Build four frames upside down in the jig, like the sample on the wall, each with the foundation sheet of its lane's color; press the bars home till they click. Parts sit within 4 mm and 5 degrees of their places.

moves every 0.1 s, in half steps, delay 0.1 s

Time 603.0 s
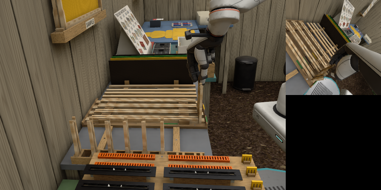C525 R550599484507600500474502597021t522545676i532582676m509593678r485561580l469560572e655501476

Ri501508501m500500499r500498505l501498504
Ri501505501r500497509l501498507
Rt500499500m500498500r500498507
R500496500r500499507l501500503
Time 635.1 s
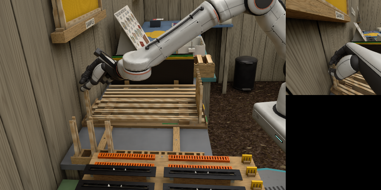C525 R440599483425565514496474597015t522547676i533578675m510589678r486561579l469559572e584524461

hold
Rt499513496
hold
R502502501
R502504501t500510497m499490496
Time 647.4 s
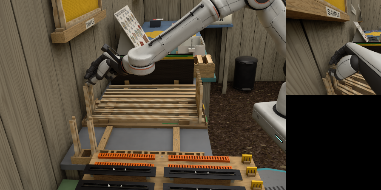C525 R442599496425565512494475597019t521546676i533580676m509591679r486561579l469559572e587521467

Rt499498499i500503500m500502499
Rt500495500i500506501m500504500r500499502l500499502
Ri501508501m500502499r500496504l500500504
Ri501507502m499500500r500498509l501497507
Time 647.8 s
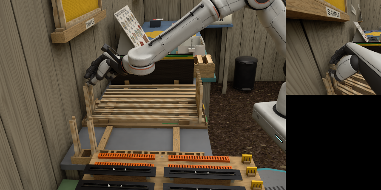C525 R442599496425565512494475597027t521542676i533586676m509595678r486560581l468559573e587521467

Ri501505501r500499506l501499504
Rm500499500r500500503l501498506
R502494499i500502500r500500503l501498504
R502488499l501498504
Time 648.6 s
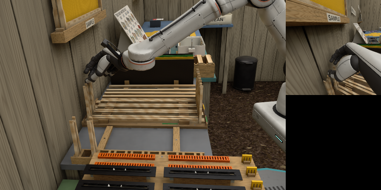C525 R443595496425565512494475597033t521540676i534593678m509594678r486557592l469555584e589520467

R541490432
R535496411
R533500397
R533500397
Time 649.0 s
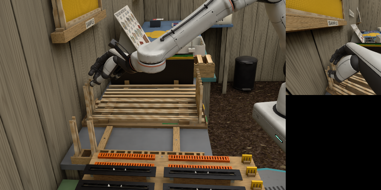C525 R451593480424564512495475597033t521539676i534594678m509594678r486557593l469555585e594516462

R535500396500500500500
R534498399
R533500397
R532500399500500500500
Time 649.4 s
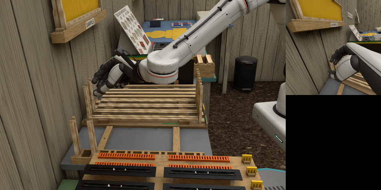C525 R458592458424564513495474597033t521539676i534594678m509594678r486557593l469555585e597516454

R531502398
R529504396
R521512398
R510520404498500501500
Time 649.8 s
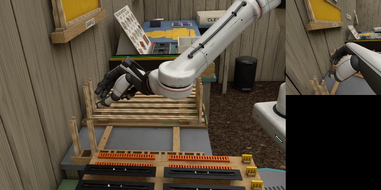C525 R464593435424564514496474596033t521539676i534594678m509594678r486557593l469555585e597519446

R501524425
R499522444
R499510475
R500502494
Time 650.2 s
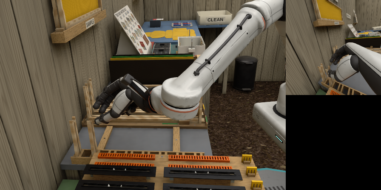C525 R464598420424564514496474597033t521539676i534594678m509594678r486557593l469555585e594526436

hold
hold
R479504506
R459510508
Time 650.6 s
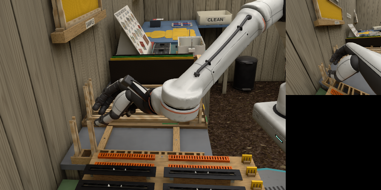C525 R463598420424564513496475597033t521539676i534594678m509594678r486557593l469555585e593526436

R459516508
R471514506500500500500t501502500i500498500m500497500
R487510504t501507500i500493500m500495500
R497506503t500510500i500490500m500495500
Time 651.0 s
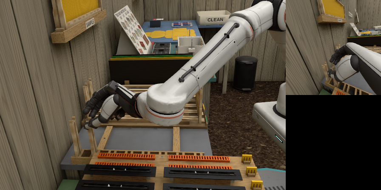C525 R455602421425564514496475597031t521541676i534592678m509592678r486557593l469555585e588532435

Rt500503500i500496500m500495500
Rt500499500m500498499
Rt500504499i499499500m499495498r500500499l501500499
Rt501512496i499496498m499494497r500500496l501501496
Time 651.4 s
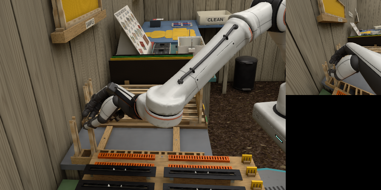C525 R455602421424564514496475597023t522544677i534587678m509589678r486557593l469555585e587532435

Rt501517495i499494498m500493497
Rt501514496m500492497r500500496l501501496
R502498501t500512497i500497500m500490497r500500496l501501496
Rm499489496r500500496
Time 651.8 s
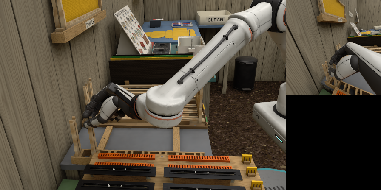C525 R455602421424564514496474597016t522548675i533580676m509590678r486557588l470556580e587532435

R502494501m499488496r499501496l500501497
R502472501t500512497i500499500m499487496r499501496l500501497
R502448506
R503436526t500513496i500499499r500501497l500501497
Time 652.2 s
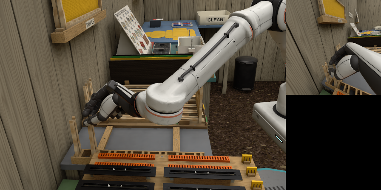C525 R455599421424564514496474597015t522548676i533579676m508590679r486558583l470558576e588532435

R502444551
R502466580
R505488596r499502498l500501499
R505496607
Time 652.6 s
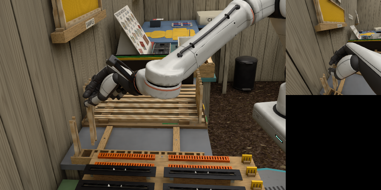C525 R455590434424564513496475597014t523549676i533578675m508590679r486559581l469559573e592524442

R505496605
R505496607t498512497m500487495r500501499
R505498605
R504498607
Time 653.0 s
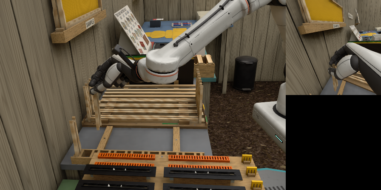C525 R456590456424564513495475597014t523548676i533578675m509590679r486560579l469560573e596517452

R501496604
R496496603
R490496605
R488500603498502501500
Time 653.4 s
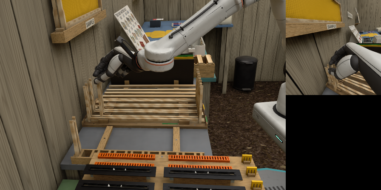C525 R455590479424564513495475597015t523548676i533578675m509590679r486561579l469560572e599514461

R486498604t497512496r500501500
R482498603498500501500
R476498596498500501500
R462500571
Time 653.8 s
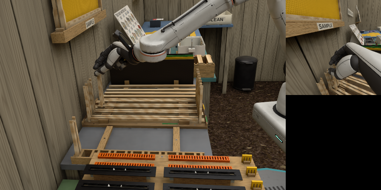C525 R451590500424565511495477597015t522548676i533578675m509590679r486561579l469560573e598513468

R451504545
R460514520
R477518509
R492510500
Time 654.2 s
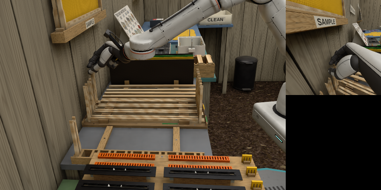C525 R443592509425565511495478597015t522548676i533578675m509590679r486561579l469560573e591518472

hold
R502498499
hold
hold
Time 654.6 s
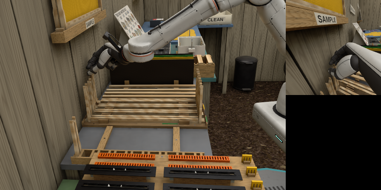C525 R442593509424564512495477597015t522548676i533578675m509590679r486561579l469560573e590519472

R502498499
R502504499
R504516499504500499500
R504520499506500498500
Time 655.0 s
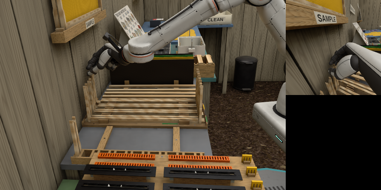C525 R442594509424564512495477597015t522548676i533578675m509590679r486561579l469560573e589519472

R502512499503500497500
R501504502501502496500
R501498502498502492500
R500500500498500492500
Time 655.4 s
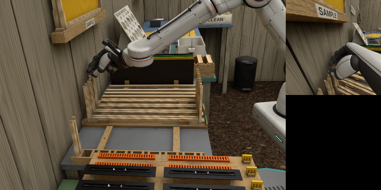C525 R442597509427566514495475597015t522548676i533578675m509590679r486561579l469560573e588520472

R502502501
R504506501501500502500
R510504499500500508500t497512496m500486494
R512502499500500508500
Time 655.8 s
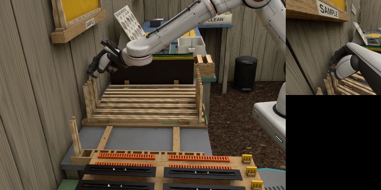C525 R443598509427567513495475597015t522548676i533578675m509590679r486561579l469560573e587521472

hold
hold
hold
R502500501
R502502501t499509498m499490496
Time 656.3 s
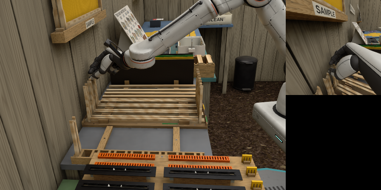C525 R444599509426565513495475597015t521547676i533578675m509589679r486561579l469560573e588520472

Rt499503499m500497499
Rt500499500m500501500
Rt500499500i500502500m500501500
Rt500498500i500503500m500502500
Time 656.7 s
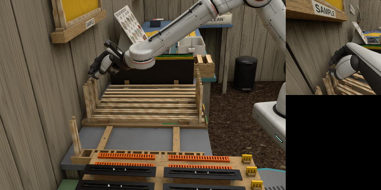C525 R444599509426565513495475597017t522546676i533578675m509591679r486561579l469560573e588520472

Rt500498500i500503501m500502500
Rt500495500i500507501m500504499r500499502l500499502
Ri501509502m500502499l500500504
Ri501508501m500500499r500497508l501498505
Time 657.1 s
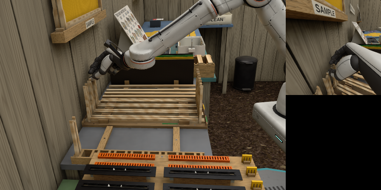C525 R444599509426565513495475597024t521543676i533583676m509594679r486561580l468559573e588520472

Ri501505501r500498505l502497508
R502496499i500503501r500496506l501497506
R502492499i500502501r500498505l501498504
R502486499l500500502
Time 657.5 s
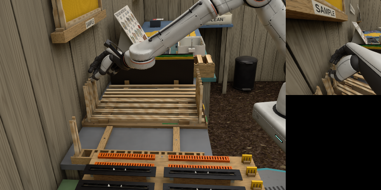C525 R444599509426566513495475597031t521540676i534591678m509594678r486557587l469556581e588520472

R502476501r500500503l501500502
R504470499t500499500i500502500r500501502
R518474482r500501502
R530484460i500501500r500501502
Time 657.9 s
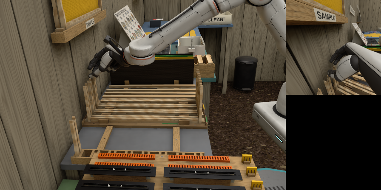C525 R444595509426565513495475597032t521540676i534593678m509594678r486556592l470555584e590519472

R526490430501500502500t500499500
R513496407
R507500392
R507500394
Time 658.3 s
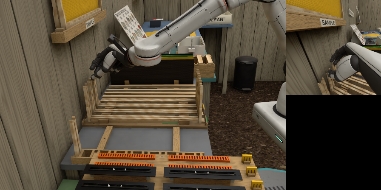C525 R448592495425565513496475597034t521539676i534594678m509594678r486557594l470556584e593516467

R508498396
R506498396
R507500394
R507500394501498502500
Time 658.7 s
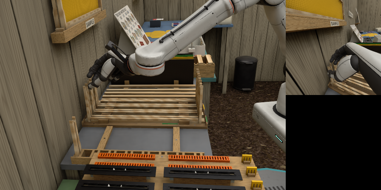C525 R450592473425565514496475597034t521539676i534594678m509594678r486557594l470556584e592518458

R508498398
R506500398
R506500398498500501500
R506504398
